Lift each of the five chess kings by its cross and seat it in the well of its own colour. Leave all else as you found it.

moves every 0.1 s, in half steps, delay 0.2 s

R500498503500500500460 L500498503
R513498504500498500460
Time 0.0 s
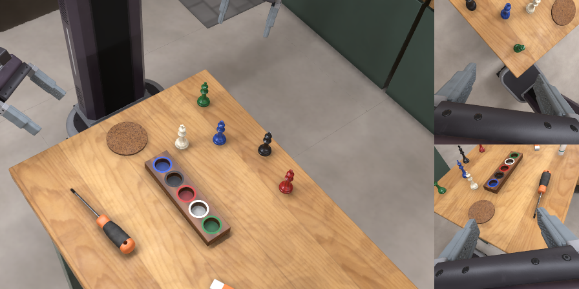C554 R427734436578556472469496405094e386632458 L527717490484595473403490523094e520604538

R534500508500496503460
R560500514501494504500
R582500516501492507500
R596502519501492507466
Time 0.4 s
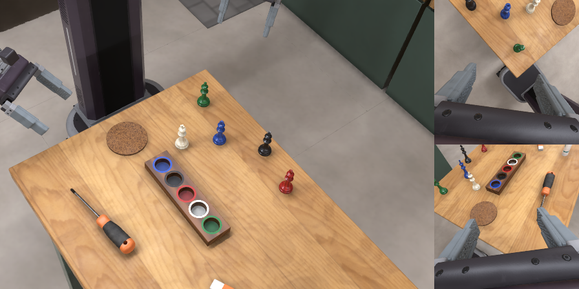C554 R432735437578558474471496404085e388632456 L527717490484595473403490523094e519604538

R602502522503490506500
R605502525503490506500
R606502523501490507500
R606504523500490506500
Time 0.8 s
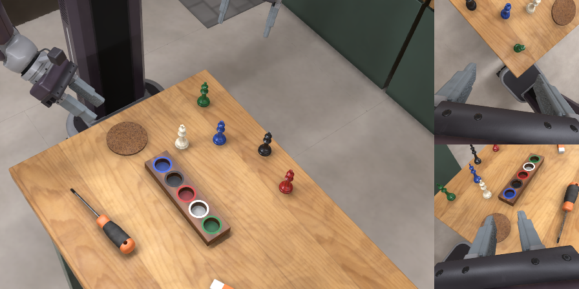C554 R453736441576562481478497403036e406630451 L527717490484595473403490523094e519604538

R608504522501492504500
R608504522503492506500
R608504522503490506500
R605506522501490504500
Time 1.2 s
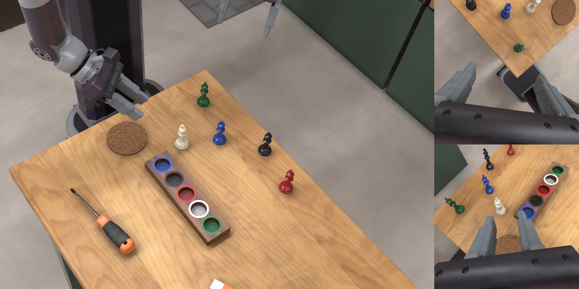C554 R476737445574566487485498401036e431629450 L527717490484595473403490523094e519604538

R605508522501490504500
R601508520503492506500
R592510518503492506500
R575510515501494504500
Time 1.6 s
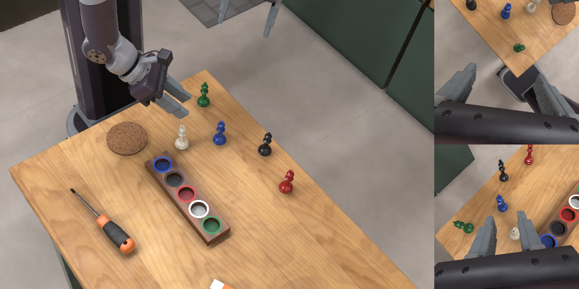C554 R499740449571570494492499400036e453629456 L527717490484595473403490523094e519604538

R554508511500496503500
R530502507
R511498503
R501498501
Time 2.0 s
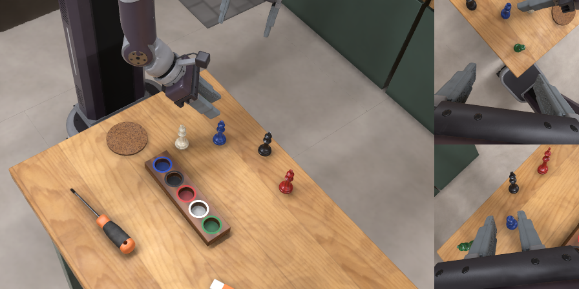C554 R513742451568573498496500400036e466631462 L527717490484595473403490523094e519604538

hold
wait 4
R497496503
hold
R499498501
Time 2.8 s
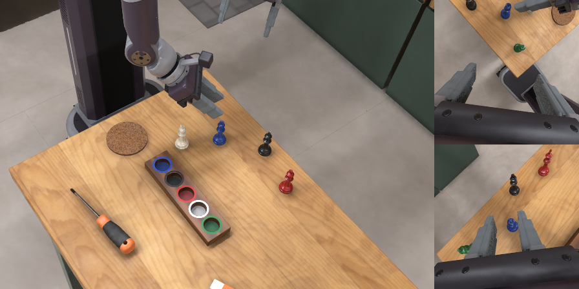C554 R514742451569573497496500400036e467631463 L527717490484595473403490523094e519604538

hold
R503502500
R513518498500502500500
R523534497500506500500
R520540497500512500500
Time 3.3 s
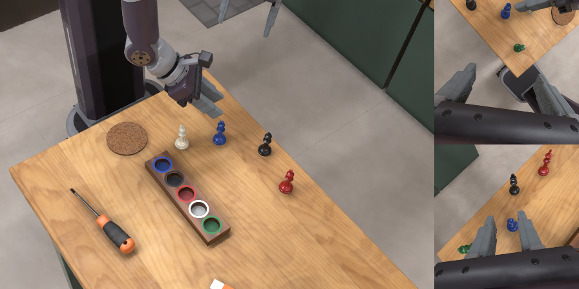C554 R514742451569573497496500400036e467631463 L527717490484595473403490523094e519604538

R513536498500512500500
R508524500500510500500
R506514500499506499500
R501506501499504499500
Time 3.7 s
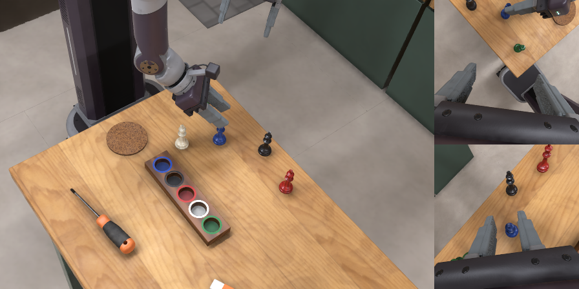C554 R518750450568573493490500401036e472639463 L527717490484595473403490523094e519604538

hold
hold
R499498501500500500464
hold
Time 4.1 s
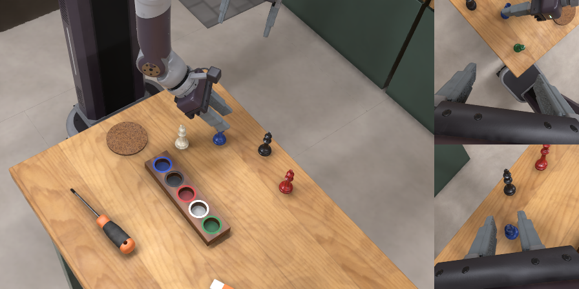C554 R519753450568572491487500401036e474641463 L527717490484595473403490523094e519604538

hold
hold
hold
hold
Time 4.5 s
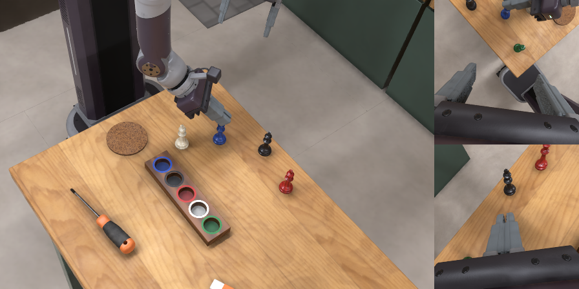C554 R519753450568572491486500401003e474641463 L527717490483595473403490523094e519604538

R499482490500504500500
R497464477500506500500
R478456462500510500500
R457454452500514500500
R434460447500514500500
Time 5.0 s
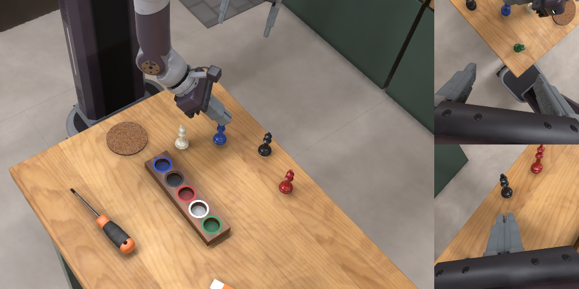C554 R519749448568573489484500401003e472638463 L527717490483595473403490523094e519604538

R420470447500514500500
R415484450500514500500
R415494453499514501500
R422506460499514501500
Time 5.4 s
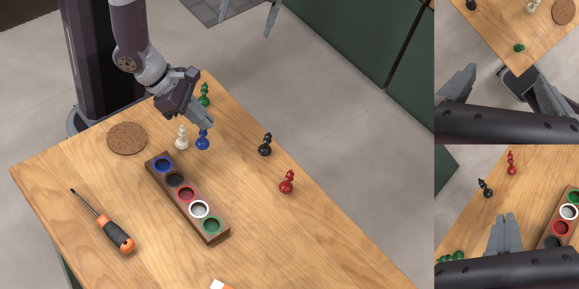C554 R506741437567572482474500403003e461630459 L527717490483595473403490523094e519604538

R435516469499512501500
R459524482501510501500
R479524493501508501500
R491514497
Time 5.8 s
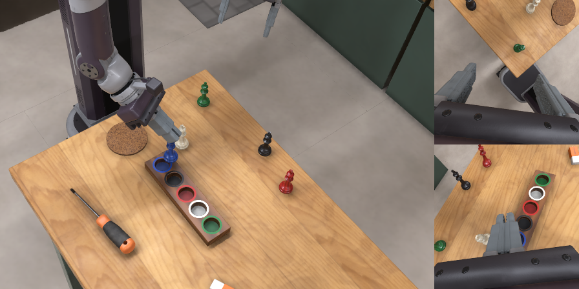C554 R489742428565572476465500406003e448631453 L527717490483595473403490523094e519604538

R499502501
hold
hold
hold
